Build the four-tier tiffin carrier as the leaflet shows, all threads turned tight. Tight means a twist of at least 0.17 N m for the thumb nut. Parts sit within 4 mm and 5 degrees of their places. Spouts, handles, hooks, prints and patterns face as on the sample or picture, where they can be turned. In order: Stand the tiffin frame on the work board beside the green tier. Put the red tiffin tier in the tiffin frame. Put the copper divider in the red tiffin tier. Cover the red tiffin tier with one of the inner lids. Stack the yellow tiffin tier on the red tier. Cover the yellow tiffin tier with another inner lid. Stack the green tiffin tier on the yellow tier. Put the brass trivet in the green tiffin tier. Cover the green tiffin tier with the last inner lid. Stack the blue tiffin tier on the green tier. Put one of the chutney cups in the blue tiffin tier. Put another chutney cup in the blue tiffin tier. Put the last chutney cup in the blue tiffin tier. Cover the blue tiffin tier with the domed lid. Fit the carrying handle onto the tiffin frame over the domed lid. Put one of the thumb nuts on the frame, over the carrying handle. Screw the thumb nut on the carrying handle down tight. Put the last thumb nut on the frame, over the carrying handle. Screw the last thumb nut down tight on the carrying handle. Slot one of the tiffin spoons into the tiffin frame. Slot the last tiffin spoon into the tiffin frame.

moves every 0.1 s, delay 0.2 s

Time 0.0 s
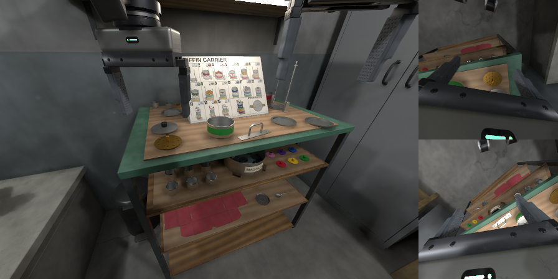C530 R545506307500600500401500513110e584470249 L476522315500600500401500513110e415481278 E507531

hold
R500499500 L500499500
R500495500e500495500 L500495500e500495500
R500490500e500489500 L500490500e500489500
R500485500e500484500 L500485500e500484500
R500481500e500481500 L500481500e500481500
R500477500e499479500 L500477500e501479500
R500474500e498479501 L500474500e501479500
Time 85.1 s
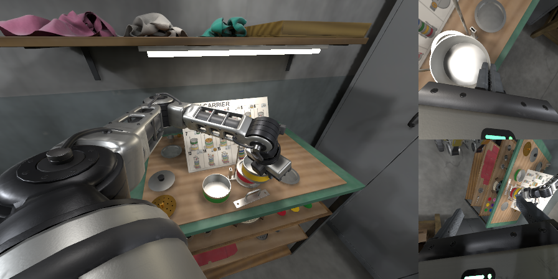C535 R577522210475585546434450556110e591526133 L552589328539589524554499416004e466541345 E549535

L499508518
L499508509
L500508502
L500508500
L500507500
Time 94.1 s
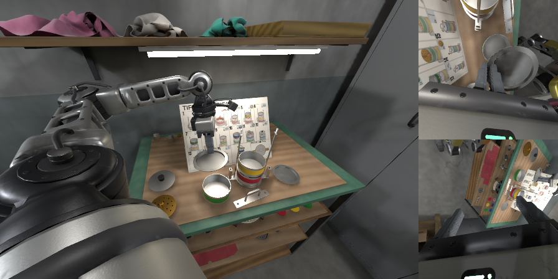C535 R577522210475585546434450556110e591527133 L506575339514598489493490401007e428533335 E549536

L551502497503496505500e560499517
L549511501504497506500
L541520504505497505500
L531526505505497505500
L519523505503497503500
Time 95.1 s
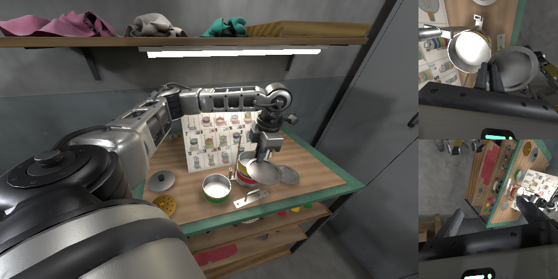C535 R577522210475585546434450556110e591527133 L544583337500600501504501400007e473535345 E549535

hold
L500501506499500500500
L499503514498500500500
L498506526498500499500
L498509536498501499500
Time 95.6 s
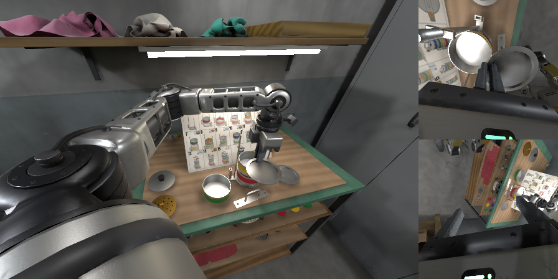C535 R577522210474585546434450556110e591527133 L544583338500600500504500400007e473535345 E549535

L498509539
L498508537
L499508528
L499509517
L500509508
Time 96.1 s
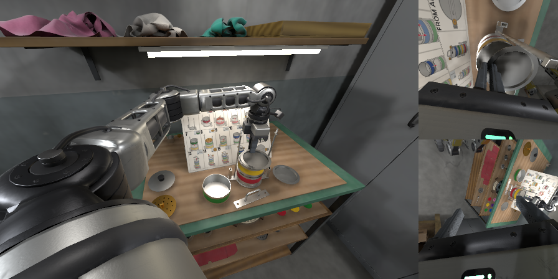C535 R577522210475585546434450556110e591527133 L543588358501600497503497400007e472537345 E549535

L500509503
L500508500
L500507499
hold
L500507498
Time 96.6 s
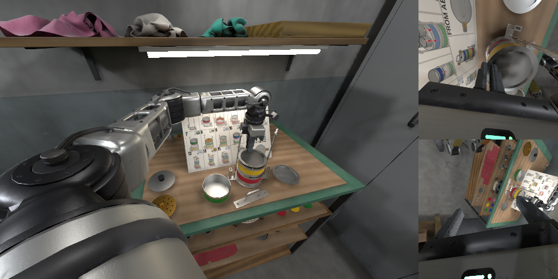C535 R577522210475585546434450556110e591527133 L543592361501600498503497400007e473538345 E549535

hold
hold
hold
hold
L500500500500500500513
hold
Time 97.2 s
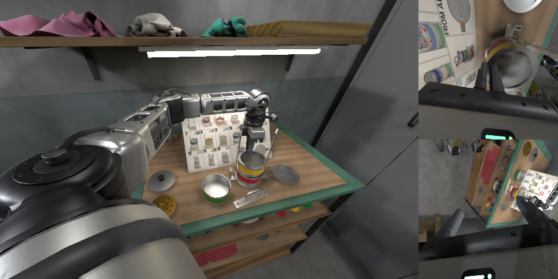C535 R577522210474585546434450556110e591527133 L543593361501600497503497400007e473539345 E549535

hold
hold
L500496500
L499488500500499500500
L493483506500498499500
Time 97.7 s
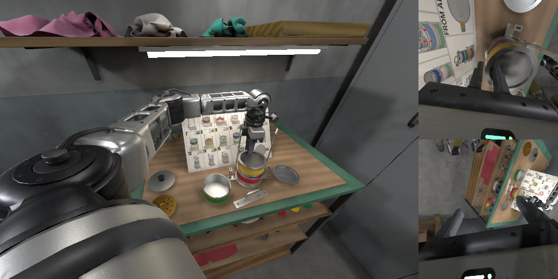C535 R577522210475585546434450556110e591527133 L543593361501600497503497400020e473539345 E549535

L483484516500497500500
L471486522500495500504
L460487523500493500500
L453489514500490500500
L450493500501488501500
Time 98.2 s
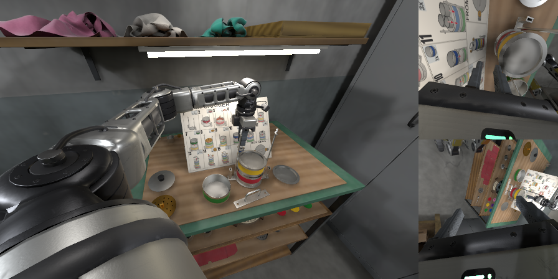C535 R577522210474585546434450556110e590527133 L534585368501600498510497401024e467536345 E549535

L450497486501486501500
L454501476501485501500
L462506467500486501500
L473512459500488501500
L486516456500491501500
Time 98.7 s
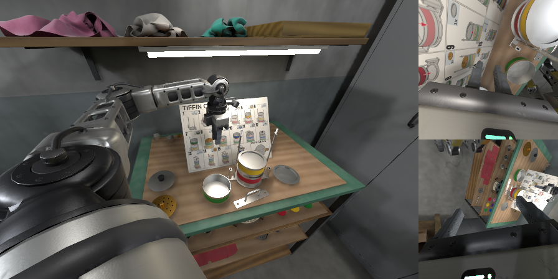C535 R577522210474585546434450556110e591527133 L507583363501600500534500406024e441534341 E549535

L497518458500494500500
L503516466499496500500
L503510478
L502505489
L501502496500500500500
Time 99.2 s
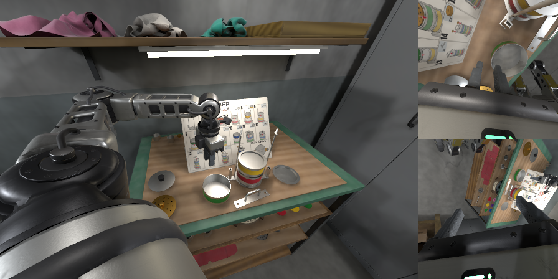C535 R577522210474585546434450556110e591527133 L502591342500600500547500412024e430534336 E549535

L500501499
hold
L500500500
L500505500
L500514500
L500525500
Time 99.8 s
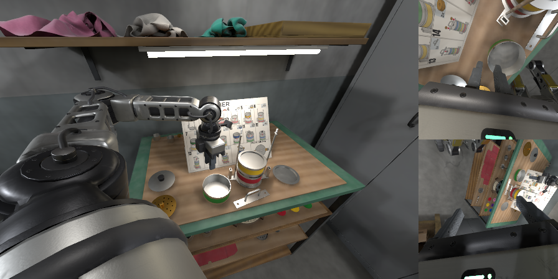C535 R577522210475585546434450556110e591527133 L503592340500600500547500412024e430535336 E549535

L501535500
L501534500
L500524500500500500500
L500513500
hold
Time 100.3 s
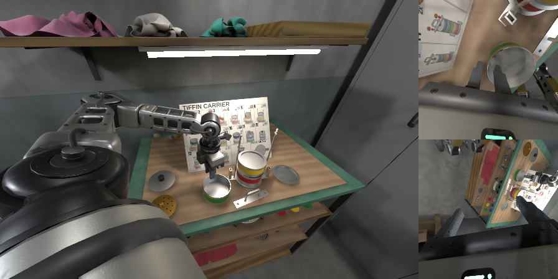C535 R577522210475585546434450556110e591527133 L503606340500600500547500412024e432538337 E549535

hold
L500500500500500500476
hold
hold
hold
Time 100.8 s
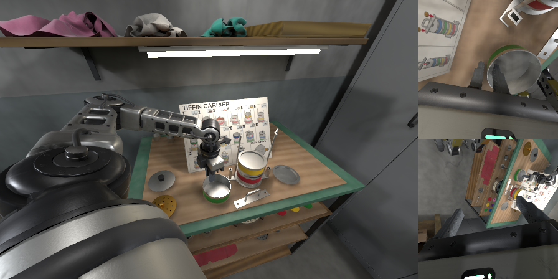C535 R577522210475585546434450556110e591527133 L503610340500600500547500412004e432539337 E549535

L500498500
L500491500
L500480500
L500465500
L500452500
L500447500
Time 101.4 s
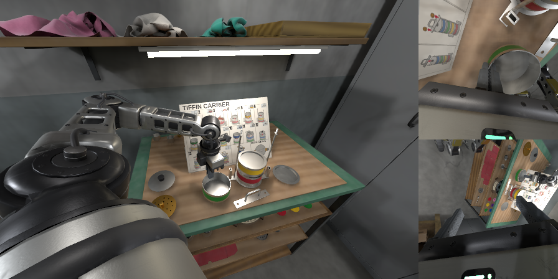C535 R577522210474585546434450556110e591527133 L503603340500600500547500412002e431537336 E549535

L500447500e501489502
L503449498e506489504
Re499500500 L507453496500502500500e512491507
L515467490500505500500e520495509
L524482485499507500500e529497512
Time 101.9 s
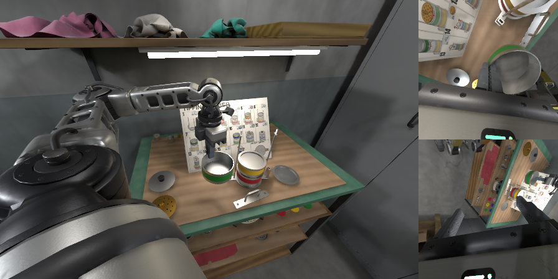C535 R577523210475585546434450556110e590527133 L504575339500600500546500411002e433532338 E549535

L537495485499511501500e539497515
L547503488500514500500e549499515
L552507495500516500500
L552509502500516499500
L547510508500514499500
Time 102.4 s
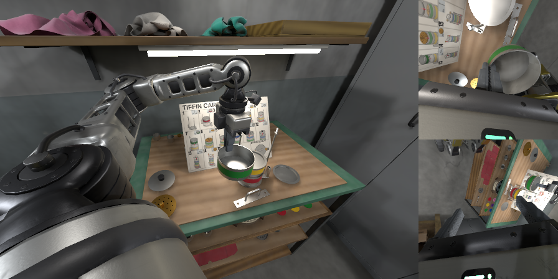C535 R577521210475585546434450556110e591526133 L519568333499600500531500405002e450530344 E549535

L539510511500511499500
L527507509500508499500
L516504507500505499500
L507502504
hold
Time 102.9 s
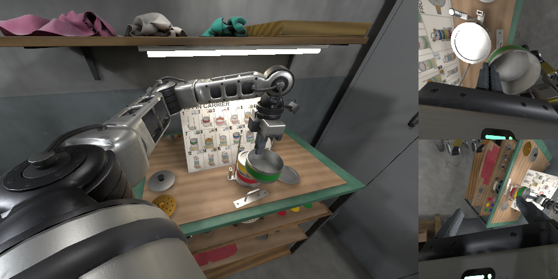C535 R577522210475585546434450556110e591526133 L542573336499600500507500400002e472532345 E549535

L500500500500500500500
hold
L500500501
L499501507
L499503514
L498506526
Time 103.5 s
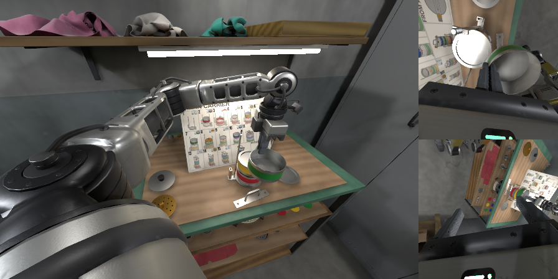C535 R577522210474585546434450556110e591526133 L544574338500600500505500400002e474532345 E549535

L498508536
L498508539
L498508536
L498508526
L499508517
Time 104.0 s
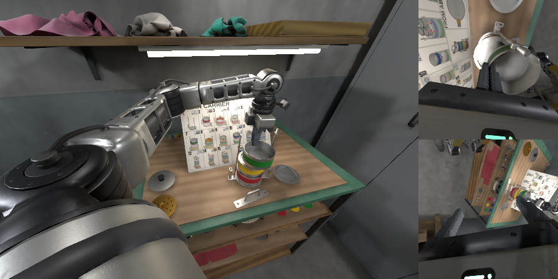C535 R577522210475585546434450556110e591526133 L544578354500600499505499400002e473533345 E549535

L500508508
L500509502
L500508500
L500506500
L500503499
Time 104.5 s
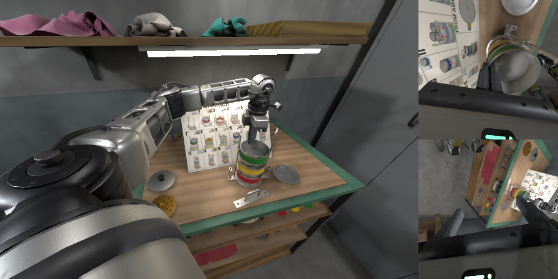C535 R577522210475585546434450556110e591526133 L543583361500600500505500400002e473535345 E549535

hold
L500500499
hold
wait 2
L500500500500500500511
hold
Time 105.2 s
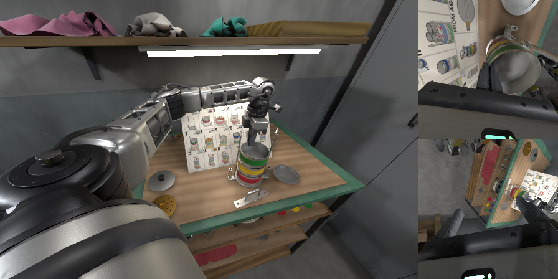C535 R577522210475585546434450556110e591526133 L543584361500600500505500400002e473536345 E549535

hold
hold
L500496500
L500488500
L500475500
L500461500
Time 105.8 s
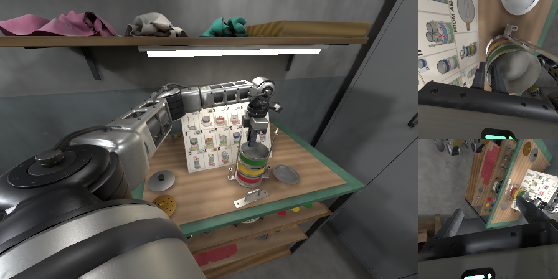C535 R577522210475585546434450556110e591526133 L543583361500600500505500400013e473535345 E549535

L500454499
L498454499500501499500e502477499
L491462499500503498500e490477499
L480475499500506497500e477486500
L469489496499510495516e462498500
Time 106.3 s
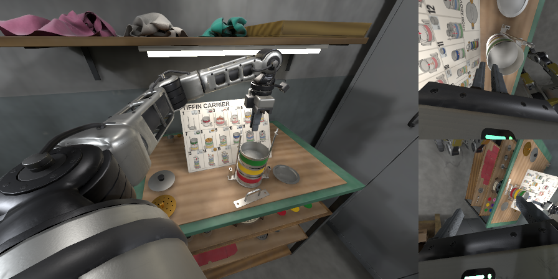C535 R577522210474585546434450556110e591526133 L543563360501600500504500400013e475527345 E549535

L461498494499514493500
L457504491499516492500
L457508488499515492500
L459511486498515492500
L460515483497516492500
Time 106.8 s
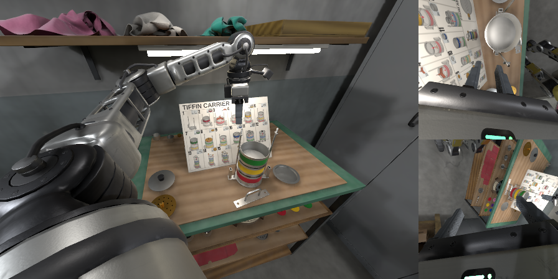C535 R577521210474585546434450556110e591526133 L525557358512599498483500401029e453525344 E549535

L461518480497516493500
L462520478496515493500
L464522476496515493500
L465525474496515493500
L466527472495515494500
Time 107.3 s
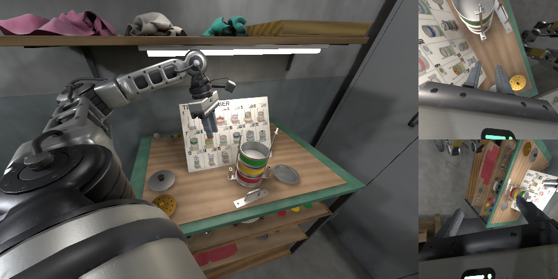C535 R577521210474585546434450556110e591526133 L503565348525596488455500411029e424531332 E549535

L466527472495515494500
L466526472495515494500e474500466
L466526472494515494500
L466527472494515495500
L465527472494515496500
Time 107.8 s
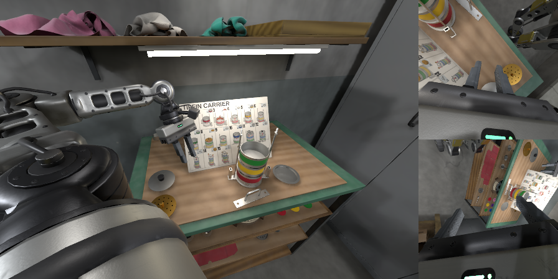C535 R577522210474585546434450556110e591526133 L484580333531591471432500427029e404530312 E549535

L467524474494514496500
L470522477494513496500e493500483
L477517482496510497500e495501487
L485511489498506499500e497500492
L492506494498504500500
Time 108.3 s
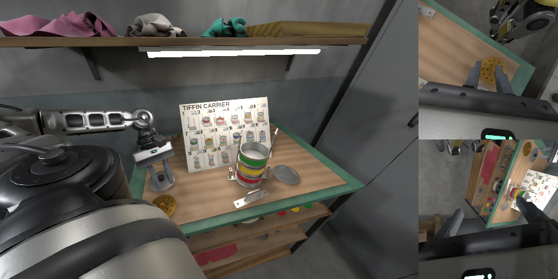C535 R577522210474585546434450556110e591527133 L465594318529583453415500448029e397529298 E549535

L497502498
hold
hold
L500502500500502500500
L500504500500505500500
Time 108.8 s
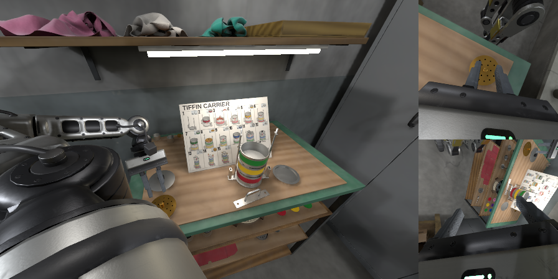C535 R577522210474585546434450556110e591526133 L461597315527582449412500453029e396529296 E549535

L500507500501509500500
L500510499501513500500
L500512499500515500500
L500512499500516500500
L500513499500514500500
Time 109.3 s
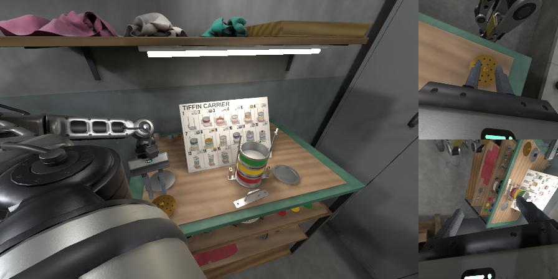C535 R577522210475585546434450556110e591526133 L461600314520582446406500466029e398529301 E549535

L500515500500512500500
L500519500500508500500
L499522500501505500500
L499518500
L500512500
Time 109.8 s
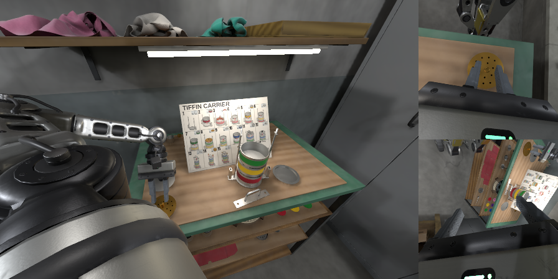C535 R577522210475585546434450556110e591526133 L461609314506582443401500490029e404530311 E549535

L501506500
L500502500
hold
L500500500500500500470
hold
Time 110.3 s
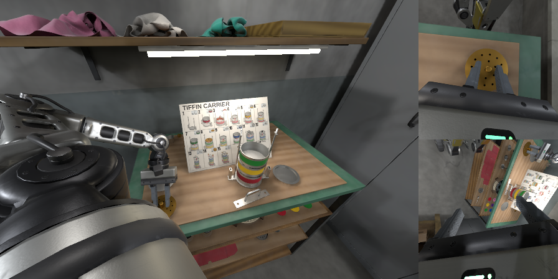C535 R577522210475585546434450556110e591526133 L461615314505582443400500491029e406531314 E549535

hold
hold
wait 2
L501491500
L502482501500498500500e493501490
L508476502500493500500e492502488
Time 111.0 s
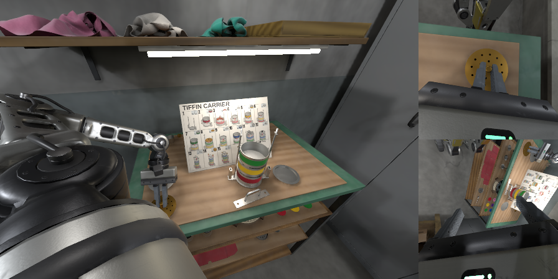C535 R577522210475585546434450556110e591526133 L461614314505582443400500491011e406530314 E549535

L515474504500488500500
L519473505499484500500
L521474506499482500500
L522474507500482500500
L522474507500482500500
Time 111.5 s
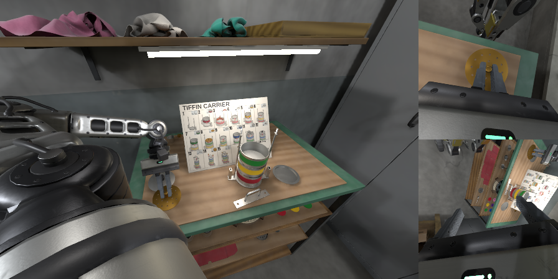C535 R577522210475585546434450556110e591526133 L468601316516582445404500471011e402531309 E549535

L522474507500482500500
L522474507500482499500
L522474507500481499500e498504497
L521474507499481500500e499505499
L521474508499482500500
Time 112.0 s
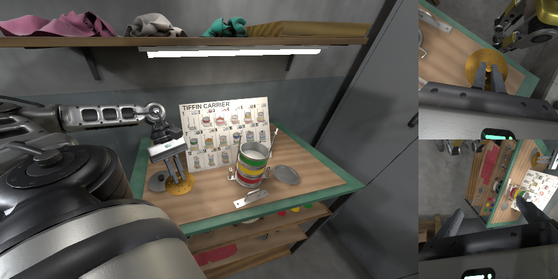C535 R577522210474585546434450556110e591527133 L480587320534582455420500440011e401531307 E549535

L521475508500482500500
L521475508500482500500
L521474508500482499500
L521474508500482499500
L520475508500481500500
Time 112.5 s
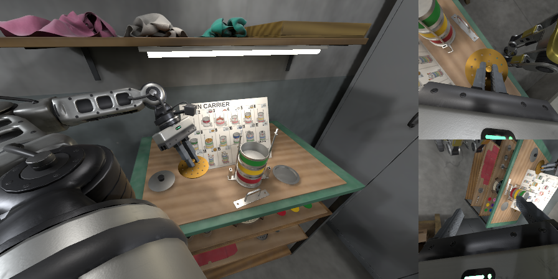C535 R577522210475585546434450556110e591527133 L492572324548582469446500416011e402532308 E549535

L520478508500481500500
L521480508500482500500
L520482508500482500500
L519483509500482499500
L519485509500481499500
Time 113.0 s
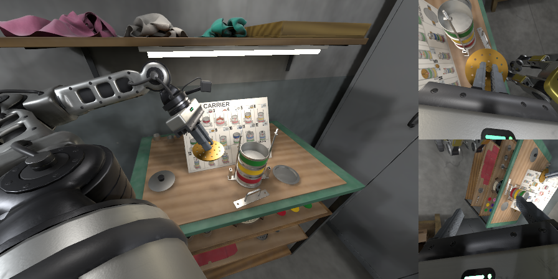C535 R577522210475585546434450556110e591527133 L503560329555582488478500402011e405531314 E549535

L519487508499481500500
L519489508499482500500
L519490509500482500500
L519491508500481500500
L519492508500481500500
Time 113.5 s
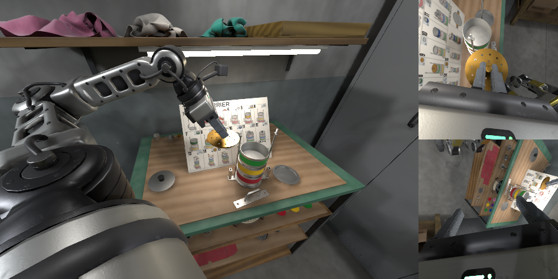C535 R577522210475585546434450556110e591527133 L514553333556582508513500401011e414530323 E549535

L518493508500482499500
L518494508500482499500
L518495508500481500500
L518496508500481500500e534495517
L518498508500482500500e533493514
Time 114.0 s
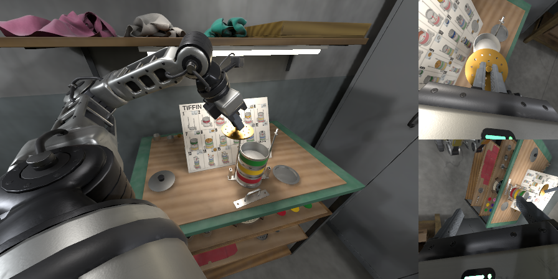C535 R577522210475585546434450556110e591527133 L525549338550582527547500412011e429530335 E549535

L517498508500482500500
L517499507500482500500
L517499507500482500500
L517500507500481500500
L517501507500481500500
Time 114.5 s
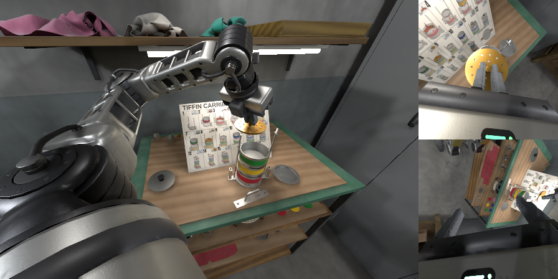C535 R577522210475585546434450556110e591526133 L535548342538582543575500434011e449526343 E549535

L517500507500482499500
L517500507500482499500e531491500
L517501506501482500500e529484498
L517501506500482500500e528478495
L516500506500482500500e527477493
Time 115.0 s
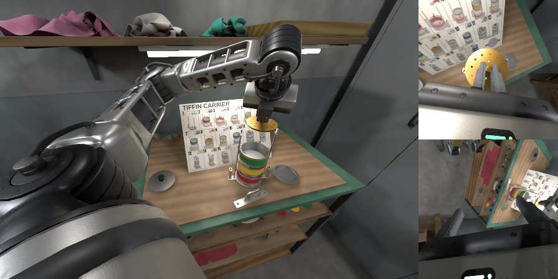C535 R577522210475585546434450556110e591526133 L544548346520582553593500464011e468524345 E549535

L516500506500483500500e526479492
L514501505500484500500e524482491
L512500504500486500500e521485491
L509500503500490500500e515489493
L506499502500494500500e509493495
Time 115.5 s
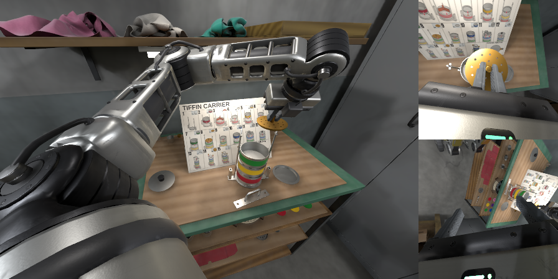C535 R577522210475585546434450556110e591526133 L553549349501582557600500497011e483512341 E549535

Le504497498
hold
hold
hold
L491501499e490495501
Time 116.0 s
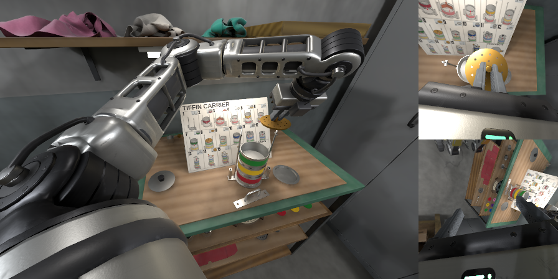C535 R577522210475585546434450556110e591527133 L555549350497582557600501505011e488509339 E549535

L482503498501501499500e480492502
L475505498e475496504
L475507498500501500500
L484510499
L494514500
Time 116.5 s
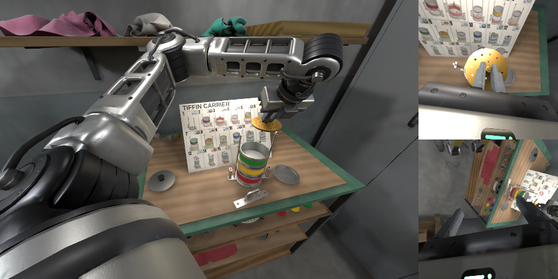C535 R577522210474585546434450556110e591527133 L547551350498582558600499504011e480507340 E549535

L499523500
L500532500
L500536500
L500537500
L500537499
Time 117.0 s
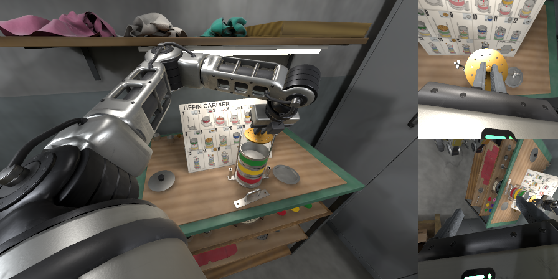C535 R577522210475585546434450556110e591526133 L544563349498582557600500503011e477512342 E549535

L500536499
L500532500e505510501
L501526500
L500518500
L500511500
